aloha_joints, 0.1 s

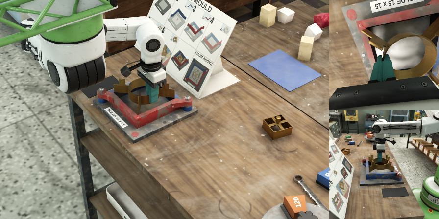R joints -88 73 102 106 -71 -83 -20, 675 210 79, 0 0 -100, 0 100 0, 4. Torso joints 526. Base. Camera -93 -952 1164, 45 63 -63, 81 -58 -1
[-1.534, 1.282, 1.781, 1.843, -1.232, -1.449, -0.357, 0.04, 0.526, 0.000, 0.000, 0.000]

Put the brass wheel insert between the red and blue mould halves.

[-1.532, 1.274, 1.790, 1.838, -1.216, -1.443, -0.359, 0.00, 0.526, 0.000, 0.000, 0.000]
